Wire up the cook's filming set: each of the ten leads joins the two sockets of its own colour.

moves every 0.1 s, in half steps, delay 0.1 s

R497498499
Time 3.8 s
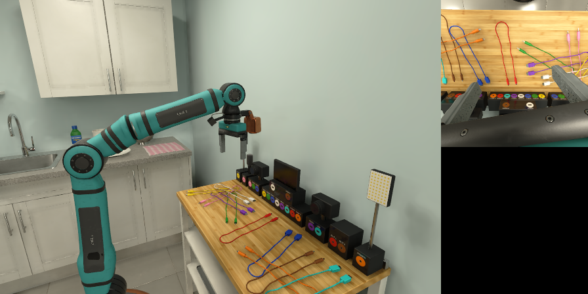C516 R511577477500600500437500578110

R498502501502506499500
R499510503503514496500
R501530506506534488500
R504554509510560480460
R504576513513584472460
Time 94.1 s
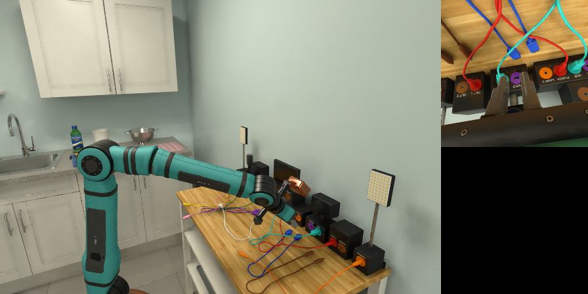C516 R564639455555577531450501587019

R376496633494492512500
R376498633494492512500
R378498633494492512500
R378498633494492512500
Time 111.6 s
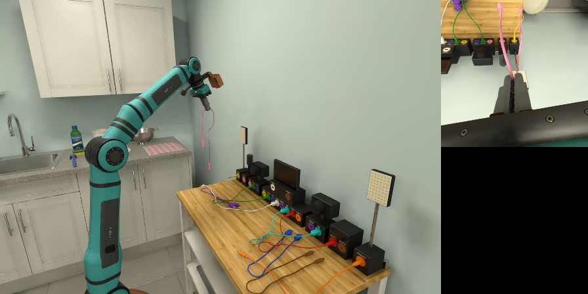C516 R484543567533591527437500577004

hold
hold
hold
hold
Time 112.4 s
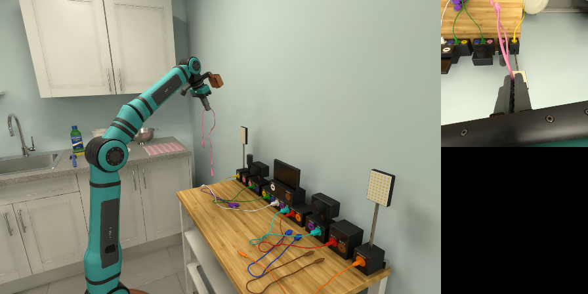C516 R484543567533591527437500577004

hold
hold
hold
hold
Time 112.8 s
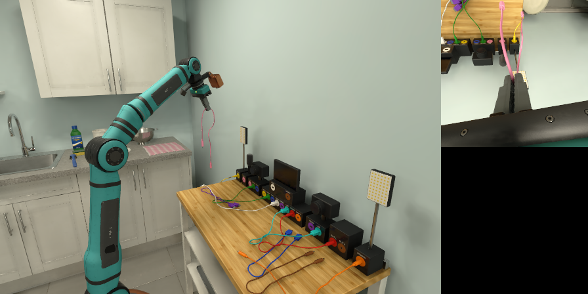C516 R484543567533591527437500577004

hold
hold
R488496490
R477498480
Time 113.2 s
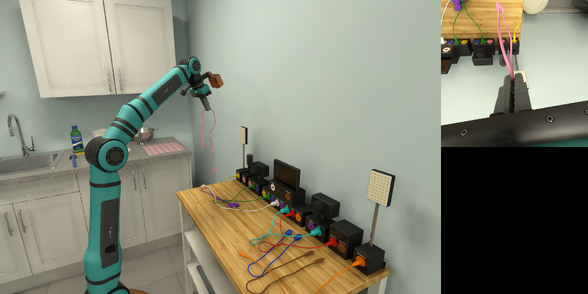C516 R484543567533591527437500577004

R455498462
R437498448
R427500436
R427504427500502500500
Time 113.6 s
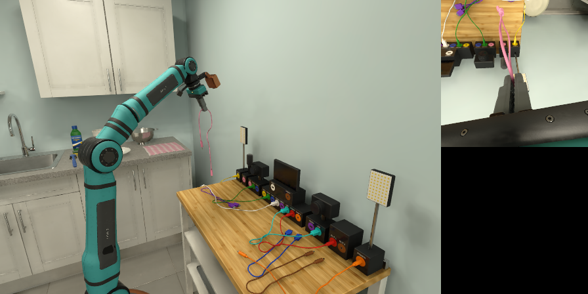C516 R478543563533591527437500577004

R436518422
R450532420498504501500
R469554426498506501500
R488572435498508501500
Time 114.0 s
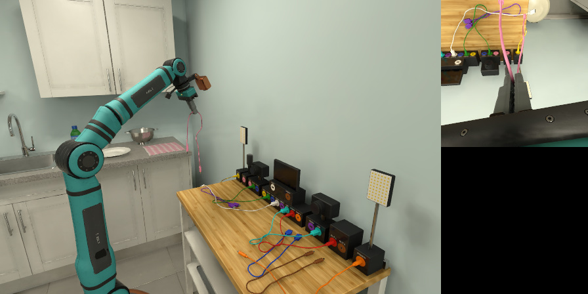C516 R467545551533591527437500578004

R502586444500510500500
R511592448500512500500
R513594449500514500500
R519594451499516498500
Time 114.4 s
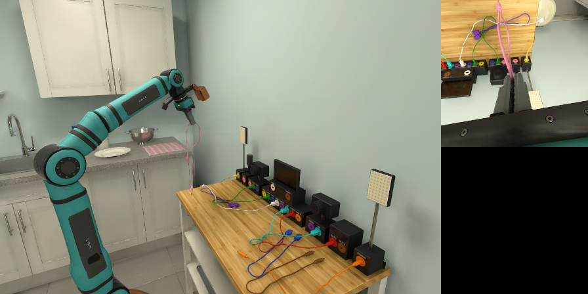C516 R466558542534591525441500581004

R521594452499516498500
R522594454499516498500
R524594453500516500500
R525594455500518500500
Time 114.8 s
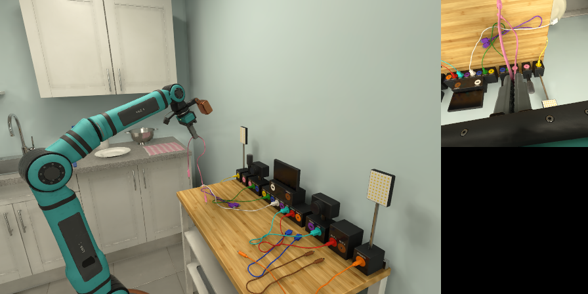C516 R470574534536591522449500586004

R527594454500518500500
R527594456500518500500
R527594454500518500500
R527594454500518500500
